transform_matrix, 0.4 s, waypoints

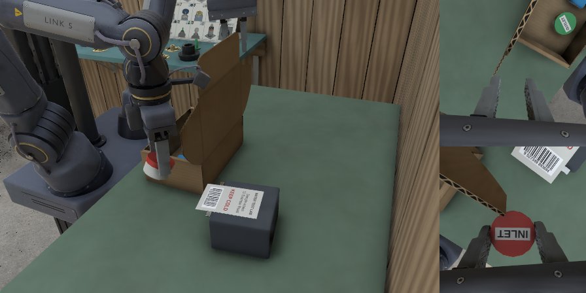R 381 -219 155, 0 -4 -100, 73 -68 2, 52. L 385 142 257, 6 2 -100, -92 -38 -6, 30. Base. Camera 719 -659 525, -37 76 -54, 91 41 -4
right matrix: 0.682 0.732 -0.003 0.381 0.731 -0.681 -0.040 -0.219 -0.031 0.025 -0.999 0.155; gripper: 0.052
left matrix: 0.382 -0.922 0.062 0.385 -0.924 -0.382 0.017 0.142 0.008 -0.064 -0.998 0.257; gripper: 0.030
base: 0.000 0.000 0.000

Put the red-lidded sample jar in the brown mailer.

right matrix: 0.810 0.574 0.122 0.354 0.583 -0.811 -0.049 -0.154 0.070 0.111 -0.991 0.161; gripper: 0.047
left matrix: 0.097 -0.995 0.024 0.410 -0.992 -0.099 -0.080 0.160 0.082 -0.016 -0.996 0.249
